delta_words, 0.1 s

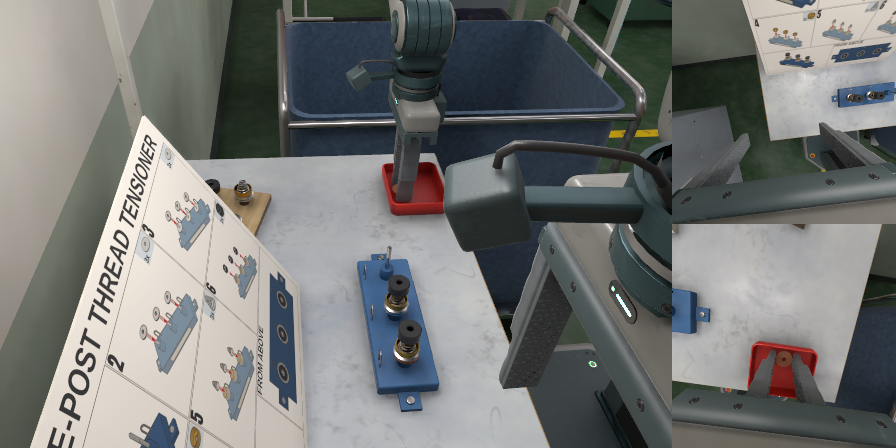R 119 538 712, 0 100 0, -9 0 100, 30. L 137 309 142, 0 100 0, -10 0 99, 128. Base. Camera 555, 2 66 75, 100 -2 0

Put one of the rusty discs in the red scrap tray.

R right 1 tipaway 0 open 13 L right 0 B500500500
